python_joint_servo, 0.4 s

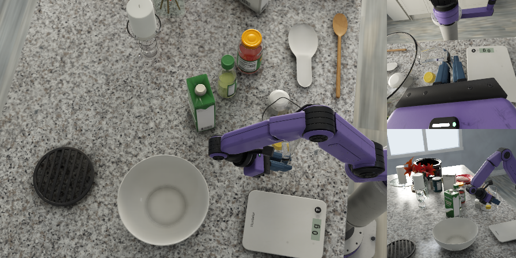R joints -13 5 29 105 0 100 -2, 329 57 146, -80 -12 -58, -16 99 2, 13. Camera 440 505 1520, 10 -35 -93, -98 -17 -4
arm.servo_j([-0.227, 0.089, 0.510, 1.836, -0.004, 1.743, -0.031])
arm.gripper.move(0.013)

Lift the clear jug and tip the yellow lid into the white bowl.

arm.servo_j([-0.183, 0.201, 0.476, 1.713, 0.274, 1.873, 0.146])
arm.gripper.move(0.000)
